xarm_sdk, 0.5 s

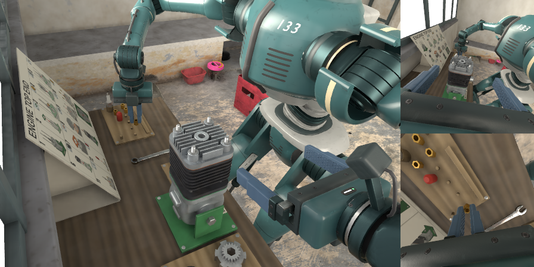R 362 -250 788, -1 -1 -100, -93 37 0, 12. L 311 304 1072, 1 -97 -26, -100 -1 0, 110. Base. Camera 563 511 1366, -39 -67 -63, -89 45 6
right.set_servo_cartesian([362.5, -249.9, 787.7, 179.7, -0.7, -111.9])
right.set_gripper_position(93)
left.set_servo_cartesian([310.7, 304.4, 1072.5, -179.3, -75.0, -90.4])
left.set_gripper_position(846)
base.move(0.0, 0.0, 0.0)

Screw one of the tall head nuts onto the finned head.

right.set_servo_cartesian([354.3, -204.0, 840.2, 179.5, -0.9, -90.7])
right.set_gripper_position(69)
left.set_servo_cartesian([311.0, 304.4, 1072.3, -179.2, -74.9, -90.5])
